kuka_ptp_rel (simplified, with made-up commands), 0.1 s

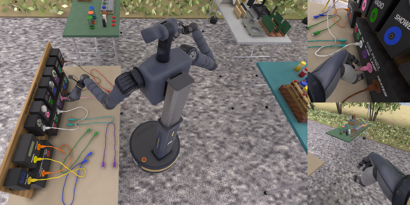R joints -19 51 46 128 74 -80 41, 407 -397 1117, 19 50 -85, 94 -34 0, 13, tips 15 27 124, 16 67 126, 6 43 74, -10 40 66, -22 39 60. L joints 21 13 3 70 -40 -91 161, 528 522 851, 51 58 -63, 83 -52 20, 14, tips 15 -27 124, 15 -68 126, 7 -43 72, -10 -41 64, -22 -39 58. Torso joints 782. Base. Camera -515 529 2057, 43 -37 -82, -59 -80 6

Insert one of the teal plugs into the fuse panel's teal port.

R: GRIP(13.0)
L: PTP_REL {A1 -1.14, A2 -0.20, A3 0.04, A4 3.16, A5 -0.27, A6 -1.85, A7 -1.31}
L: GRIP(13.4)
SET_base({forward -0.4, left 0.0, turn_left -0.03})
